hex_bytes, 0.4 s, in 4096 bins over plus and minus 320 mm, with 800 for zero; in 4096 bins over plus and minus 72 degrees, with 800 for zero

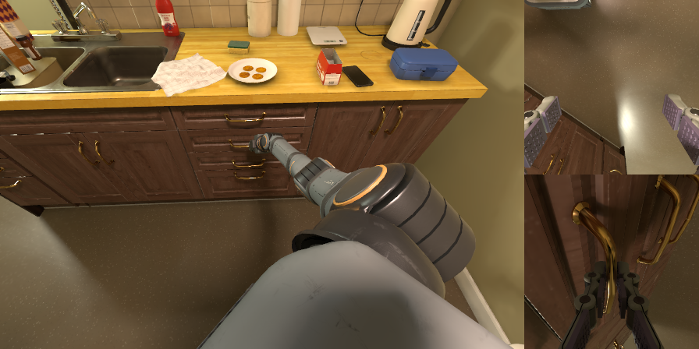R -44 717 724, -37 70 61, 5 67 -74, 10. L -485 315 -90, 0 100 0, -67 0 -74, 106. Camera 1371, 0 79 61, 100 0 0

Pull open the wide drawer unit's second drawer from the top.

78D95B6DB7DF80280DFFF8068037FE7FD803800000
